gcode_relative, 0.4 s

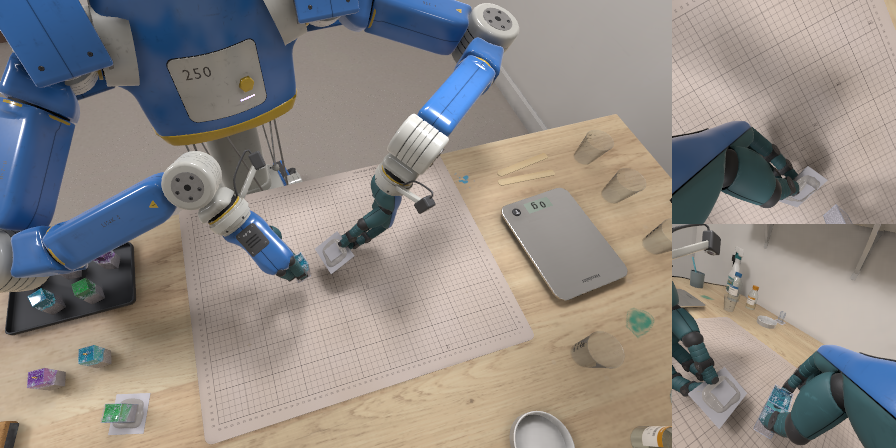R 479 3 95, 8 36 -93, 98 14 14, 9, tips 15 30 124, 15 64 125, 7 45 62. L 466 106 71, 12 -90 -43, 5 -43 90, 0, tips 15 -41 124, 21 -51 125, 2 -51 124. Camera 718 -46 698, -42 21 -88, 41 91 2

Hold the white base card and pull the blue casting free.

T1 G91 G1 X0.6 Y-2.2 Z-32.9 A0.0 B0.0 C0.0 S0.0
T2 G91 G1 X-2.0 Y7.7 Z-24.5 A7.5 B1.3 C0.2 S0.0
